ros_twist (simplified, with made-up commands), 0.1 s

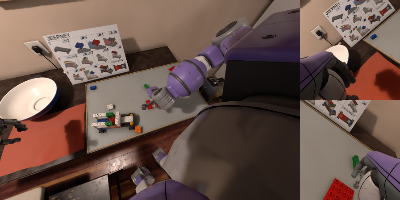R 332 -240 56, 0 0 -100, 91 -42 0, 41, tips 15 9 117, 15 85 117, 6 44 74, -10 40 66. L 514 299 176, 0 0 -100, -86 50 0, 24, tips 15 -27 124, 24 -67 126, 7 -66 125, -10 -40 66. Base. Head -41 61. Camera 120 -43 585, 37 -32 -87, -66 -75 0

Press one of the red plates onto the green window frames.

right_twist: {linear: {x: -0.002, y: 0.003, z: -0.005}, angular: {x: -0.02, y: 0.02, z: -0.04}}
right_gripper: {position: 0.041}
right_thumb: {thumb_x: 0.000, thumb_y: 0.000, thumb_z: 0.000}
right_index: {index_x: 0.000, index_y: 0.000, index_z: 0.000}
right_middle: {middle_x: 0.000, middle_y: 0.000, middle_z: 0.000}
right_ring: {ring_x: 0.000, ring_y: 0.000, ring_z: 0.000}
left_twist: {linear: {x: 0.001, y: 0.006, z: 0.002}, angular: {x: 0.00, y: 0.00, z: 0.00}}
left_gripper: {position: 0.024}
left_thumb: {thumb_x: 0.000, thumb_y: 0.000, thumb_z: 0.000}
left_index: {index_x: 0.000, index_y: 0.000, index_z: 0.000}
left_middle: {middle_x: 0.000, middle_y: 0.000, middle_z: 0.000}
left_ring: {ring_x: 0.000, ring_y: 0.000, ring_z: 0.000}
cmd_vel: {linear: {x: 0.000, y: 0.000}, angular: {z: 0.00}}
head: {pan: 0.00, tilt: 0.00}
